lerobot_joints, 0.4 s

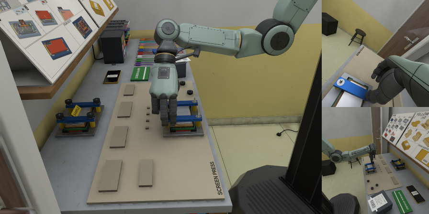R joints 17 19 82 37 -93 -75, 611 -26 76, 1 1 -100, 45 89 2, 40, tips 24 21 150, 31 80 149, 8 80 150, -14 48 79. Torso joints 731. Base. Camera 853 603 504, -28 -82 -50, -94 34 -3
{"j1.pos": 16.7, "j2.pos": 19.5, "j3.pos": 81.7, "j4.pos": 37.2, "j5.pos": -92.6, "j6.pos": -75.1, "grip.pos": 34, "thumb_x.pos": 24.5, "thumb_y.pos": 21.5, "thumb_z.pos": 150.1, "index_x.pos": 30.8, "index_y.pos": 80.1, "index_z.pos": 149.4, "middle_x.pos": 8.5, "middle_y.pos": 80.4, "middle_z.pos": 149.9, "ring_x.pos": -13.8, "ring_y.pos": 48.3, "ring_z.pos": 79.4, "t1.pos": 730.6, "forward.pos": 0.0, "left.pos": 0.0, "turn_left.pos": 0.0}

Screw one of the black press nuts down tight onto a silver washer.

{"j1.pos": 16.5, "j2.pos": 26.1, "j3.pos": 71.1, "j4.pos": 38.5, "j5.pos": -96.1, "j6.pos": -86.0, "grip.pos": 21, "thumb_x.pos": 21.4, "thumb_y.pos": 36.9, "thumb_z.pos": 147.8, "index_x.pos": 30.8, "index_y.pos": 80.3, "index_z.pos": 149.5, "middle_x.pos": 8.5, "middle_y.pos": 80.4, "middle_z.pos": 149.9, "ring_x.pos": -13.8, "ring_y.pos": 49.0, "ring_z.pos": 79.1, "t1.pos": 730.5, "forward.pos": 0.0, "left.pos": 0.0, "turn_left.pos": 0.1}
